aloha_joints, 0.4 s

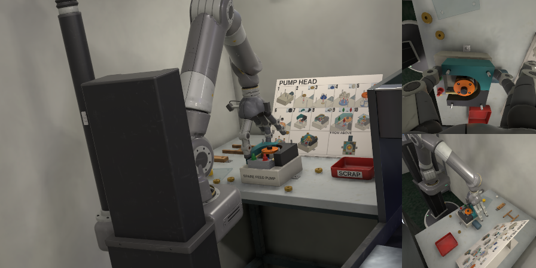R joints 18 25 26 103 -31 65 6, 589 28 105, 0 0 -100, 98 -18 0, 114, tips 0 -72 176, 30 119 162, 0 65 178, -30 124 157. Torso joints 655. Camera -987 -661 597, 84 48 -24, 46 -87 -16
[0.307, 0.439, 0.448, 1.795, -0.533, 1.126, 0.107, 0.75, 0.000, -0.072, 0.176, 0.030, 0.119, 0.162, 0.000, 0.065, 0.178, -0.030, 0.124, 0.157, 0.655]

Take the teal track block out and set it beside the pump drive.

[0.308, 0.435, 0.449, 1.793, -0.533, 1.132, 0.104, 0.62, 0.000, -0.047, 0.177, 0.030, 0.113, 0.167, 0.000, 0.030, 0.176, -0.030, 0.114, 0.165, 0.655]
